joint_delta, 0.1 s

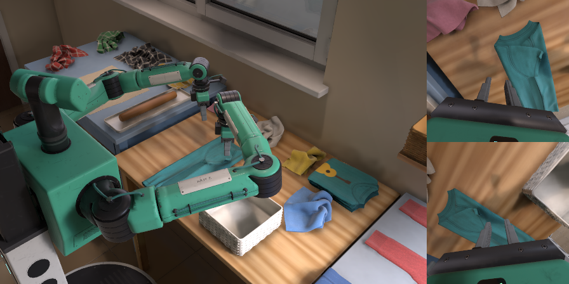R joints 99 31 -94 94 -82 90 -73, 608 -121 138, -1 0 -100, -70 -72 1, 30. L joints 84 22 -70 75 83 -101 16, 693 102 137, -1 -9 -100, -58 -81 8, 30. Torso joints 492. Base. Camera -238 -954 1114, 53 57 -62, 73 -68 0

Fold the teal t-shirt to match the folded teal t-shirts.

R500499499491495500498500 B500500500
